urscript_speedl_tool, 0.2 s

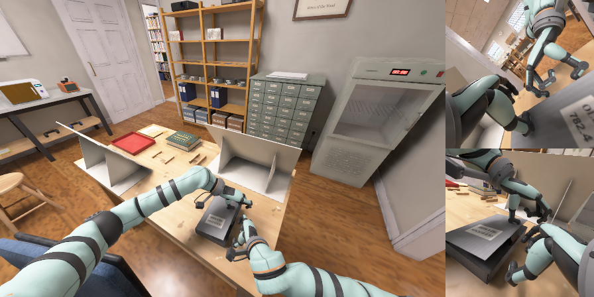R 35 543 251, -48 83 29, 34 -13 93, 28, tips 13 12 90, 13 67 91, 5 37 63. L 59 514 318, 33 94 -6, -92 34 17, 25, tips 13 -13 91, 13 -65 92, 5 -37 62. Base. Camera 574, -1 59 81, 100 2 0

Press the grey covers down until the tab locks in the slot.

speedl(in_tool([0.044, -0.004, -0.008, -0.64, 0.23, 0.97]), a=5) # right
rq_move(167) # right
set_thumb([0.000, 0.000, 0.000]) # right
set_index([0.000, 0.000, 0.000]) # right
set_middle([0.000, 0.000, 0.000]) # right
speedl(in_tool([0.000, -0.001, 0.001, 0.00, 0.00, 0.00]), a=5) # left
rq_move(177) # left
set_thumb([0.000, 0.000, 0.000]) # left
set_index([0.000, 0.000, 0.000]) # left
set_middle([0.000, 0.000, 0.000]) # left
set_base([0.000, 0.000, 0.00])
